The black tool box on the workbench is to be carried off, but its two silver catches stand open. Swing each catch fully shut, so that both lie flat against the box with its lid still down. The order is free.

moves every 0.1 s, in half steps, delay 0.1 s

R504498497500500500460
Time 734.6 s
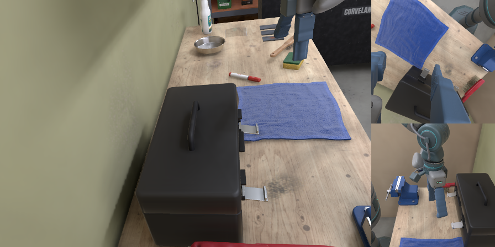C537 R553582416500600501517501402090e625477370

R502506498503508504460
R498518498509520509460
R494534497514534514460
R493548495515544518460
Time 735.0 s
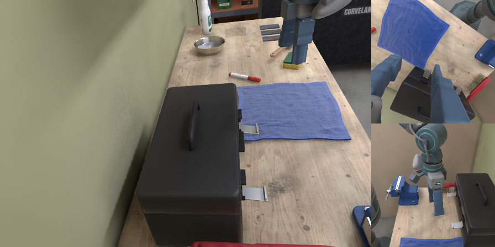C537 R552586416495600506504506400050e626476369

R491556495513550524460
R489556495510552529462
R489556495506552531500
R489556495502552532500
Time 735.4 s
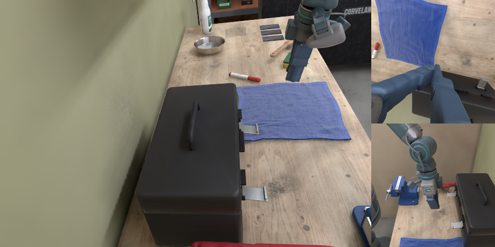C537 R549599415481597518467511406000e625476368

R487556494499550535500
R487554494493548535500
R487554494489546536500
R487554496485546536500
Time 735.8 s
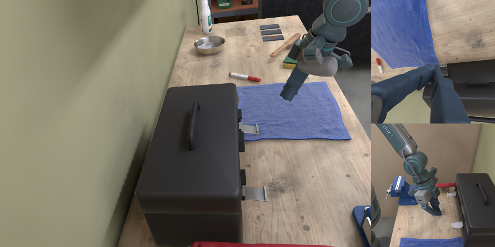C537 R546611414465591523436495423000e621479370

R487550496483542535500
R489542495480538531500
R489538495478534529500
R487540494474534532500
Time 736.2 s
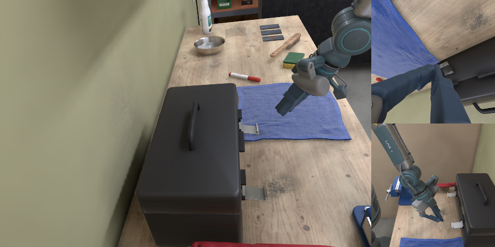C537 R543620413452585522422470445000e615484375

R485546496470538534500
R485546496468538535500
R485544496466536533500
R485542496462534534500
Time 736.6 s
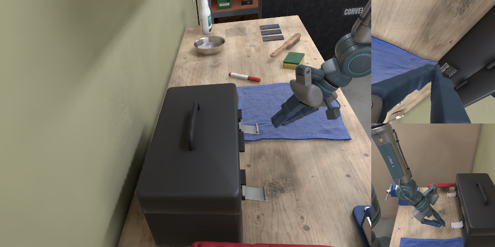C537 R539630413438576519422442476000e608493382

R483540496462532532500
R484534498464528529500
R486526498471522524500
R494514499482512515500
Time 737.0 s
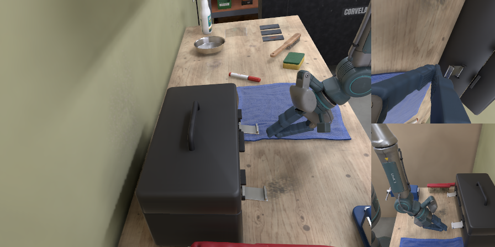C537 R535638412427567514434425508000e601503390

R500504498
hold
hold
hold
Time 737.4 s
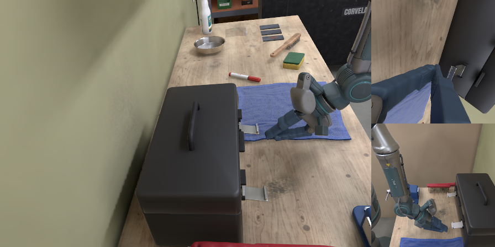C537 R535639412425565513436424512000e601505391

hold
R504494499
hold
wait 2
R490502497
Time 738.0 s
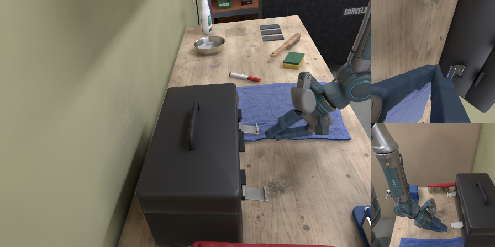C537 R535638412425565513436424512000e601504391

R475504497500502502500
R462508499
R456506500
R458498502
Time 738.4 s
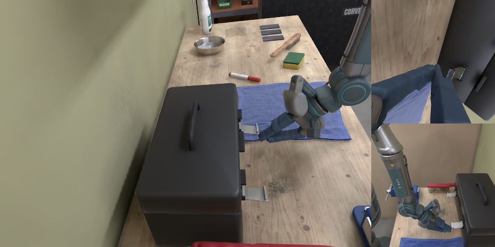C537 R528640413425565514436424512000e597507390

R470490502
R486478500
R496468499
R505458495
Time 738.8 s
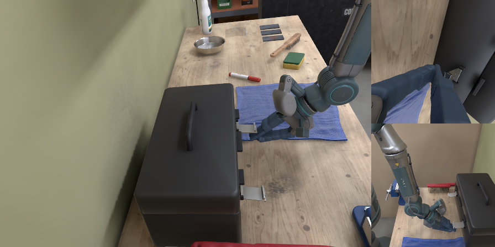C537 R524637413425565514436424512000e598506388

R514452496500500500540
R512444496500500500540
R502436500500500500540
R486432500502500502540
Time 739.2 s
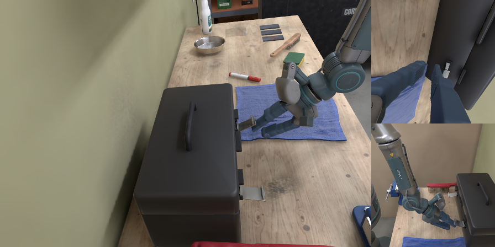C537 R525627413425565514436424512040e604498385

R474430502500500502540
R472430502500500500531
R476426503
R478428501
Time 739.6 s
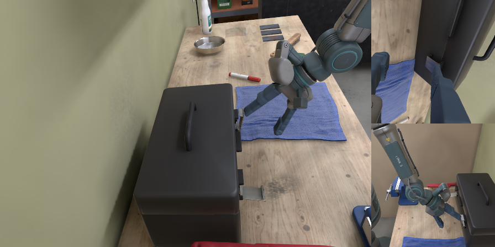C537 R520613413425565514436424512086e609490379

R474430502
R460444504
R448458505
R444484506
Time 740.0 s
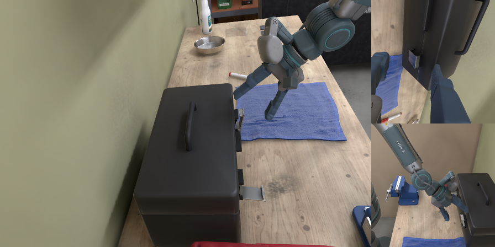C537 R512602414425565514436424512086e612487376

R450502505
R466514503
R482518501
R494516499
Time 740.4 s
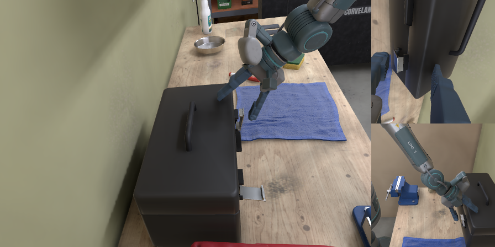C537 R503604416425565514436424512086e607491377

R502518498
hold
R502518498500500498474
hold
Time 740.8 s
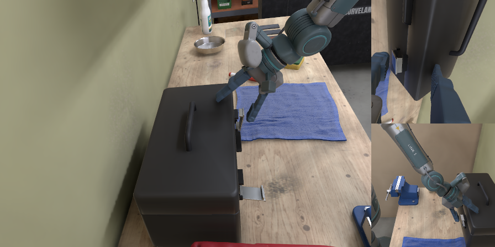C537 R503604416424563515438423511086e606492377

hold
hold
hold
hold
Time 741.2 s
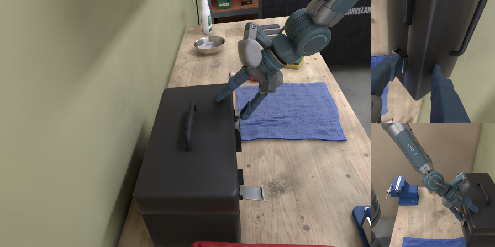C537 R503604416425564515437423511069e606492377

hold
hold
R502504498498500498510
R503488495498500498507
R516476488
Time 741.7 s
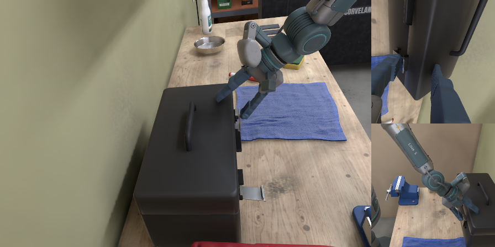C537 R504604416426565514436424512069e607491377

R535468473
R560474449500498502500
R573490427500498500460
R573512413500498498460
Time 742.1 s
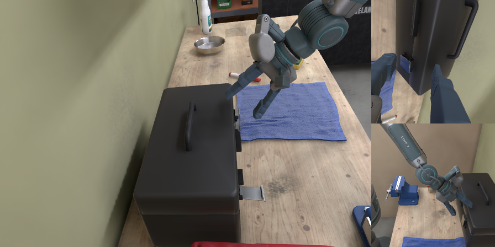C537 R513600407425565513436424511062e614484371

R565530404500496498460
R553548402500496498463
R545558403498496498500
R533568403497496496500
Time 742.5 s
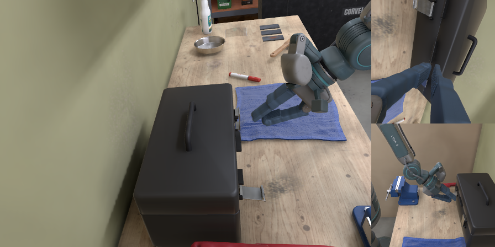C537 R524609387425566512435425510000e613483365

R525572406
R513578407500496498500
R506580410500496498500
R497574418500496498500
